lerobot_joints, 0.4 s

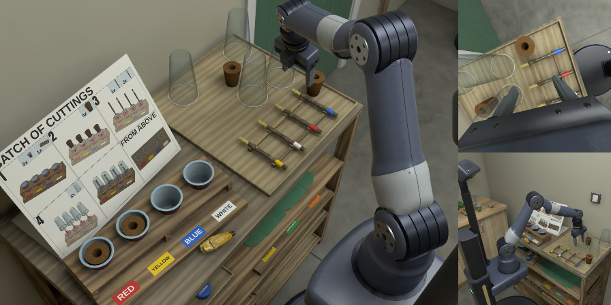R joints 22 42 70 -12 65 74, 543 -239 145, -1 -20 -98, -100 2 0, 73. Torso joints 492. Base. Camera -55 625 1139, 43 -44 -79, -71 -71 1
{"j1.pos": 21.9, "j2.pos": 42.0, "j3.pos": 70.0, "j4.pos": -12.0, "j5.pos": 64.6, "j6.pos": 74.0, "grip.pos": 66, "t1.pos": 492.2, "forward.pos": 0.0, "left.pos": 0.0, "turn_left.pos": 0.0}

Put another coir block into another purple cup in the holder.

{"j1.pos": 29.4, "j2.pos": 49.5, "j3.pos": 58.4, "j4.pos": -12.1, "j5.pos": 68.6, "j6.pos": 74.3, "grip.pos": 66, "t1.pos": 492.2, "forward.pos": 0.2, "left.pos": -0.1, "turn_left.pos": 0.0}
